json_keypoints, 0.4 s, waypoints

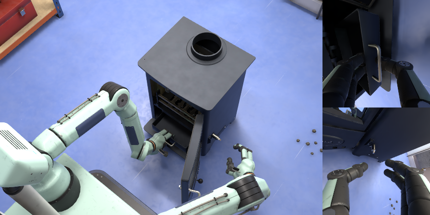R 700 -244 266, 50 66 -56, 78 -8 62, 45, tips 0 -34 177, 15 33 178, -15 33 178. L 626 99 109, 68 0 -73, -73 0 -68, 1, tips 0 8 174, 15 -15 178, -15 -15 178. Camera -24 -517 2017, 35 35 -87, 63 -77 -5
{"right": {"points": [639.4, -322.8, 333.1, 674.7, -241.2, 246.3, 725.3, -246.3, 286.2], "thumb": [0.0, -34.2, 176.7], "index": [15.2, 33.0, 178.0], "middle": [-15.2, 33.0, 177.9]}, "left": {"points": [544.7, 98.6, 197.1, 618.8, 98.8, 102.2, 634.0, 98.8, 116.3], "thumb": [0.0, 7.8, 174.2], "index": [15.2, -15.4, 177.7], "middle": [-15.2, -15.5, 177.8]}}

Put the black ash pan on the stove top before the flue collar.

{"right": {"points": [640.4, -323.2, 334.1, 674.3, -241.4, 246.9, 725.4, -246.3, 286.1], "index": [15.2, 33.1, 177.9], "middle": [-15.2, 33.1, 177.8]}, "left": {"points": [540.0, 98.7, 200.7, 620.5, 98.4, 111.2, 634.2, 98.5, 125.7], "thumb": [0.0, -17.2, 160.2], "index": [15.2, 9.5, 166.1], "middle": [-15.2, 10.6, 165.8]}}
